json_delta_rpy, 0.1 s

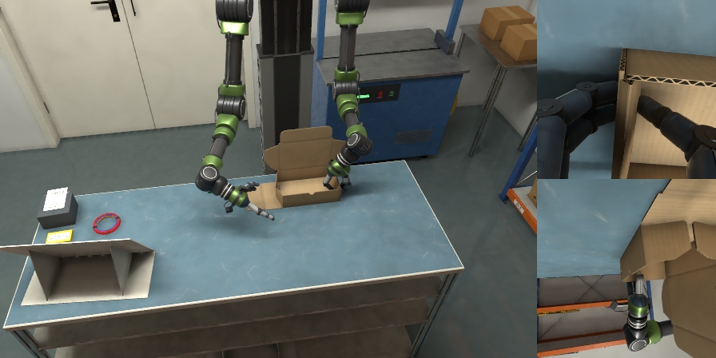R 569 -201 901, -19 80 -57, -97 -23 0, 126, tips 0 -86 138, 12 85 140, -12 85 139. L 483 107 829, 0 1 -100, -1 -100 -1, 12, tips 0 16 143, 12 -13 144, -12 -13 144. Base. Camera 1649 -311 2055, -72 9 -69, 15 99 -3

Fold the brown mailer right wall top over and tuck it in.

{"right": {"position": {"x": -5.7, "y": 3.9, "z": 4.5}, "rotation": {"roll": -2.1, "pitch": -2.2, "yaw": 1.5}, "thumb": {"thumb_x": 0.0, "thumb_y": 7.0, "thumb_z": 5.0}, "index": {"index_x": 0.0, "index_y": -7.0, "index_z": 4.0}, "middle": {"middle_x": 0.0, "middle_y": -8.0, "middle_z": 5.0}}, "left": {"grip": 0.00, "thumb": {"thumb_x": 0.0, "thumb_y": -0.9, "thumb_z": -1.2}, "index": {"index_x": 0.0, "index_y": -1.6, "index_z": 1.1}}}
